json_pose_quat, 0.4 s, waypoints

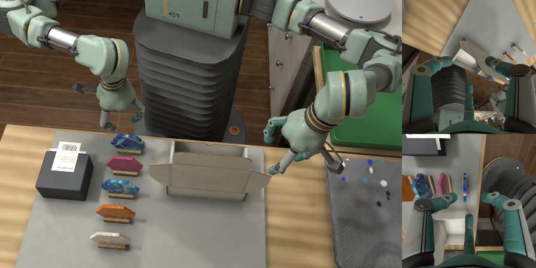R 450 -64 975, -1 0 -100, -97 26 1, 51, tips 0 -34 147, 29 17 147, -29 17 147. L 494 351 1109, 5 -24 -97, 98 -15 9, 69, tips 0 43 147, 37 -22 147, -37 -21 147. Camera 948 272 1854, -51 -12 -85, -31 95 6
{"right": {"position": [0.450, -0.064, 0.975], "rotation": [0.004, 0.608, -0.794, -0.001], "gripper": 0.051, "thumb": [0.000, -0.034, 0.147], "index": [0.029, 0.017, 0.147], "middle": [-0.029, 0.017, 0.147]}, "left": {"position": [0.494, 0.351, 1.109], "rotation": [0.108, 0.755, 0.644, -0.056], "gripper": 0.069, "thumb": [0.000, 0.043, 0.147], "index": [0.037, -0.022, 0.147], "middle": [-0.037, -0.021, 0.147]}}

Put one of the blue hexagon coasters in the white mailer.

{"right": {"position": [0.454, -0.050, 0.938], "rotation": [0.000, 0.785, -0.619, 0.000], "gripper": 0.052}, "left": {"position": [0.496, 0.403, 1.084], "rotation": [0.124, 0.553, 0.816, -0.111], "gripper": 0.070, "thumb": [0.000, 0.043, 0.146], "middle": [-0.037, -0.022, 0.147]}}
